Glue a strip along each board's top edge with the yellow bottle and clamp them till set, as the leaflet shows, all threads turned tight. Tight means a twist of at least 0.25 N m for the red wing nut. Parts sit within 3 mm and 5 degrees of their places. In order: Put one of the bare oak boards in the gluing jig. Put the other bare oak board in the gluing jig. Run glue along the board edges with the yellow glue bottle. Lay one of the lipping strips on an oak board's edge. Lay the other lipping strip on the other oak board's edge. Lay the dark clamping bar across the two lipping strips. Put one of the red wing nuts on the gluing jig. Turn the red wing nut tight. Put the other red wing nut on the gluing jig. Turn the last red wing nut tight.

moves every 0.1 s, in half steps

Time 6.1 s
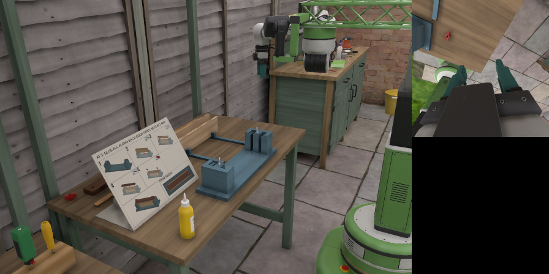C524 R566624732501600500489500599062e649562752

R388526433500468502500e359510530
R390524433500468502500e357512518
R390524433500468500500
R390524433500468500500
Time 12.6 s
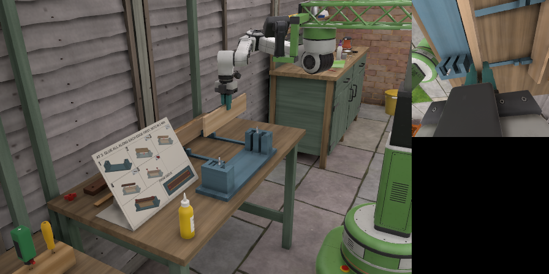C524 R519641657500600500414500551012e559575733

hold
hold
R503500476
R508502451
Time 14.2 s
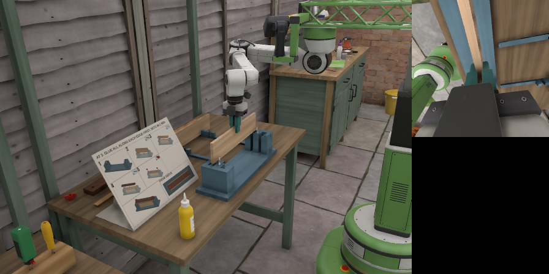C524 R526654617500600500414500552012e537582702

R500498500
R500502500
R500506502
R500506502
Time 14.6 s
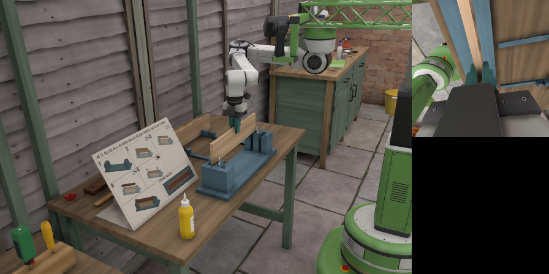C524 R526655617500600500414500551012e537583702

R502504500
R502504498
R504506497
R504508499
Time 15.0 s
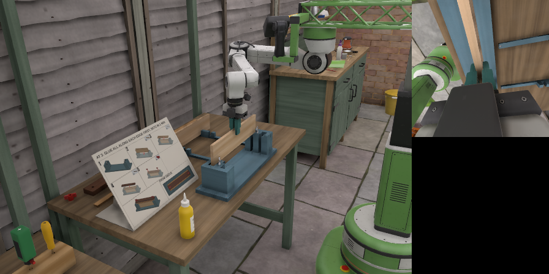C524 R526656617500600500414500552012e537584702

R502508500
R500510502
R500508500
R500504500
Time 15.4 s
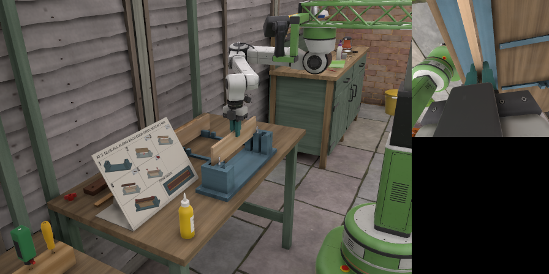C524 R526659617500600500414500552012e536586701

R500500500
hold
hold
R500520500
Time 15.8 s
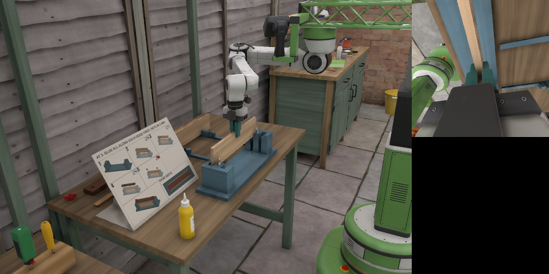C524 R526659617500600500414500552012e536586701

R500542500e498524500
R500560500
R500564500
R500562502e500536498
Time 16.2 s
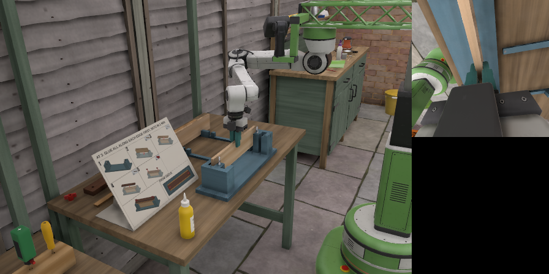C524 R526673617500600500414500551012e536593701

R502552502e501528496
R500536500e500518498
R500522500
hold
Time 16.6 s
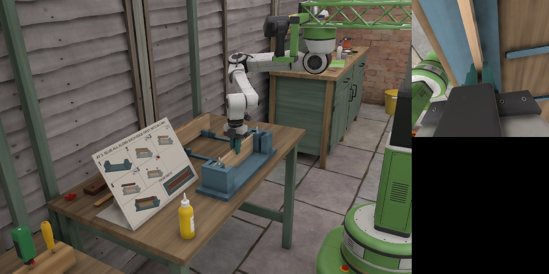C524 R526680617500600500414500552012e536598700

hold
R500502500500500500516
hold
hold
hold
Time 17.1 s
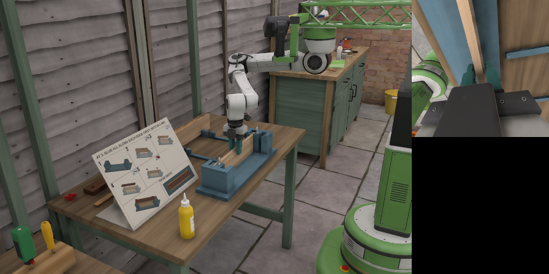C524 R526680617500600500414500552025e536598700

hold
hold
R502494500
R502472500
R498446504500500500534
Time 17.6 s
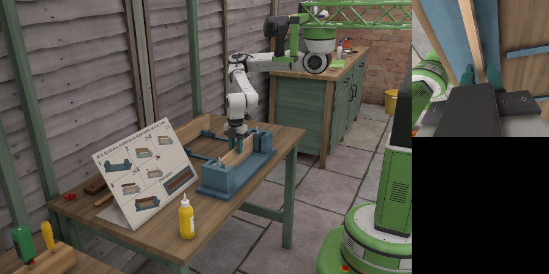C524 R526678617500600500414500552028e536597700

R481424522
R462418544
R441434569e525446556
R424458587e529462556
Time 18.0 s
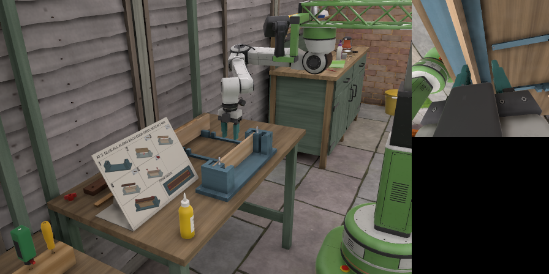C524 R519663626500600500414500551050e539587708

R415470596e531472554
R415472596e530480548
R415470596e525484538
R415470596e522484531
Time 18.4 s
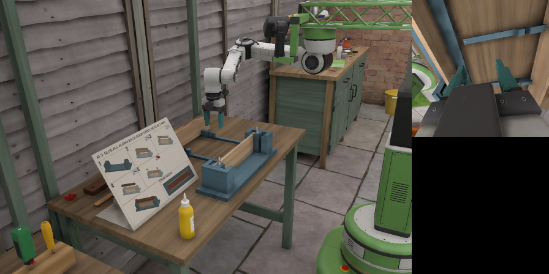C524 R503657643500600499414500551062e546582718

R417472596e517492524
R417470596e514492518
R415472594e507490507
R415472594
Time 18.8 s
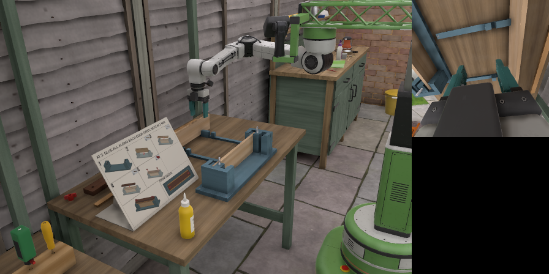C524 R483651666500600499414501551062e548580722

R418470592
R422474589e490502485
R437478570e488494480
R457484551
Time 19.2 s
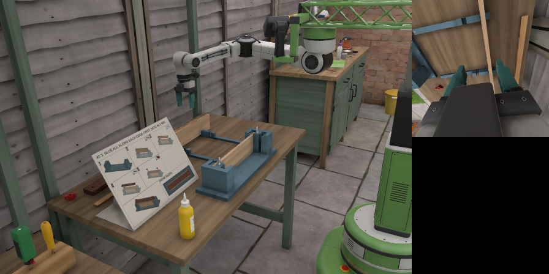C524 R469646683500600499414501552062e546580719

R479492525
hold
hold
hold
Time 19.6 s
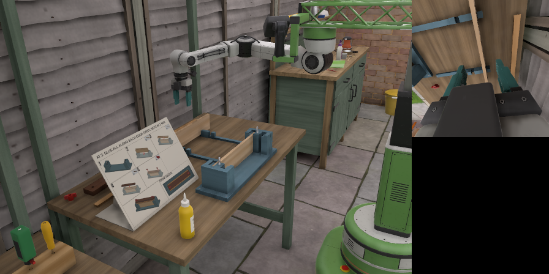C524 R465644688500600500414500551062e545580718

R503520506500502500472
R508546513
R513572522
R515586526e511540524
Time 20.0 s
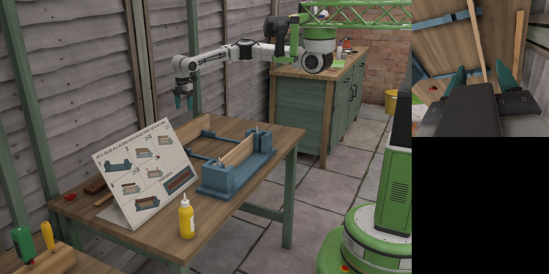C524 R466653691500600500415500552062e547585720

R515594526502500500500
R513592522
R510584513
R507572507
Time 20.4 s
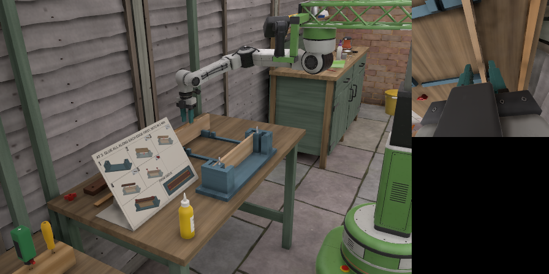C524 R469672695500600500415500552034e548595722

R502556502e499528494
R500540500
R500520500
hold
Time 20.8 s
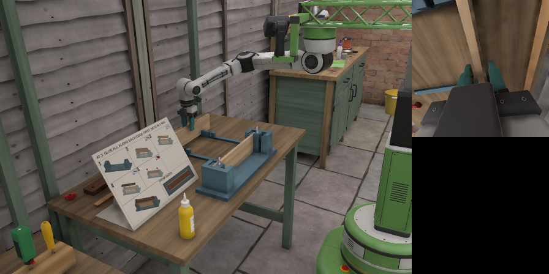C524 R469681695500600500415500552034e548600721

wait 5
R500498500
hold
hold
hold
R502498500500500500466
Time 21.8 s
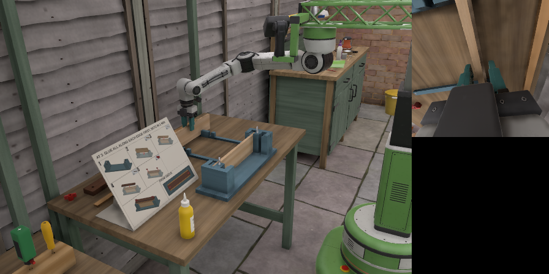C524 R469681696500600501415500552034e548600721

hold
hold
hold
hold
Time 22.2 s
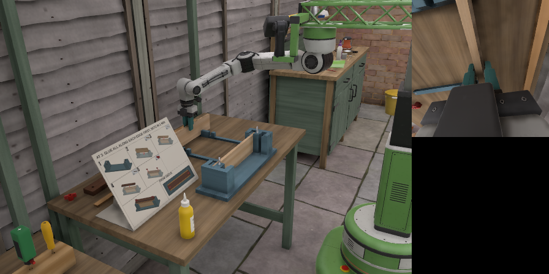C524 R469681696500600501415500552016e548600722

hold
hold
hold
R500486500
R500458500
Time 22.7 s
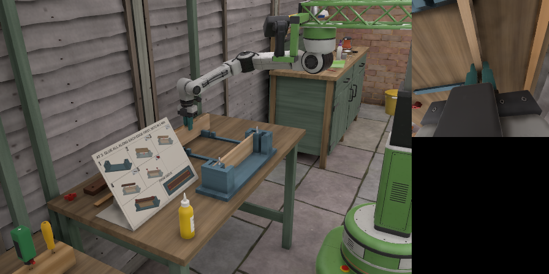C524 R469680696500600500415500552012e548600722

R507430489
R524410467e513446522
R546418443e515442524
R563438421e518454520
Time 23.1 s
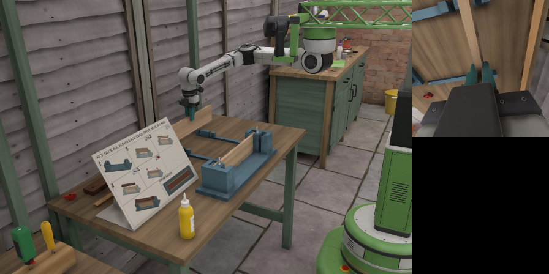C524 R474664689500600501415499552012e551590726

R574460407e512470514
R579466403e507474507
R577464403e500470498
R577466403e495472491
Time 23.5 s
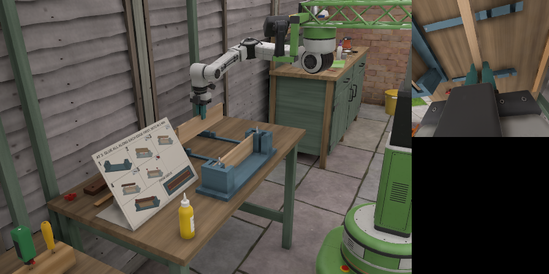C524 R488658672500600501415499552012e552584727

R579464401e490476485
R579464401e485476478
R577464401e478476467
R577464401498498500500e475476460
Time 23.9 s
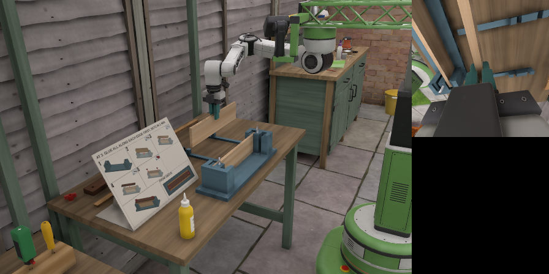C524 R506650649500600501415499553012e549578723

R577466401e473476456
R579466403e470476448
R579466403e468476437
R577466403e467476429
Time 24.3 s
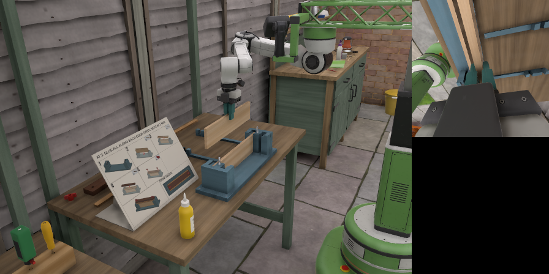C524 R522643629500600500415499552012e543573712

R572490408e467490429
R565530420e466516431
R546558443e473534446
R522562471e482542467
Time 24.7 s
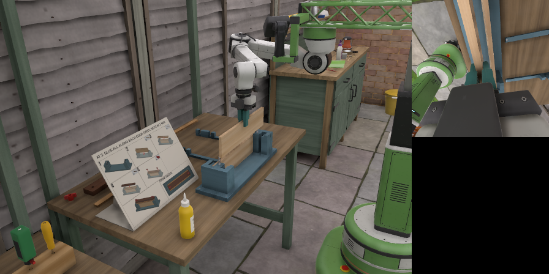C524 R534646614500600500415500552012e536575698

R507546493e493530493
R502520500
hold
R500496500
